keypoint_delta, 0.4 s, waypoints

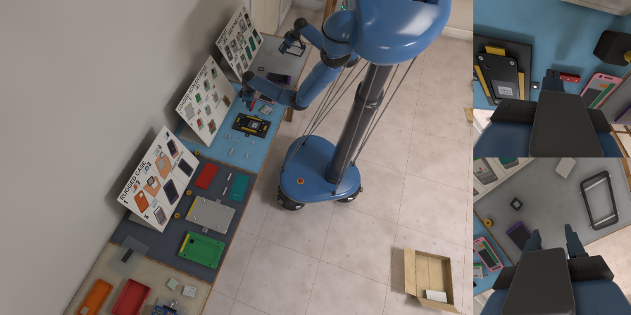R 243 1373 1611, -27 93 24, 65 -1 76, 50. L 14 1480 1261, -1 100 0, 37 0 93, 2. Base. Camera 1518, -3 85 52, 100 4 0

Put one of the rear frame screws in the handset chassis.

R500500500 L465486430490499500494499509 B500500500
